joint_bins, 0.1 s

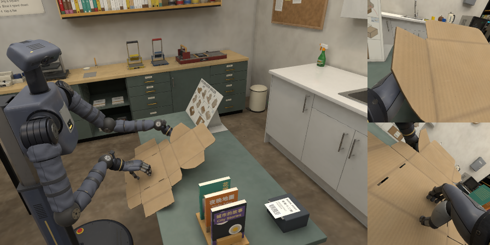R joints 2 20 -59 113 -42 -71 69, 407 -36 809, 37 -1 -93, 93 -1 37, 52, tips 15 14 124, 21 80 125, 4 80 125, -12 81 122, -27 83 109. L joints 32 12 -23 61 58 -36 13, 685 76 844, 11 -72 -68, -99 -8 -8, 0, tips 13 -43 122, 22 -51 126, 4 -51 126, -13 -51 122, -27 -53 109. Torso joints 749. Base. Camera 390 -1094 1664, 21 86 -47, 96 -27 -6

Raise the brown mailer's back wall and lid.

132 126 133 131 147 119 117 141 128 128 128 128 128 128 128 128 128 128 128 128 128 128 128 128 128 128 128 128 128 128 0 128 128 128 128 128 128 128 128 128 128 128 128 128 128 128 128 128 128 128
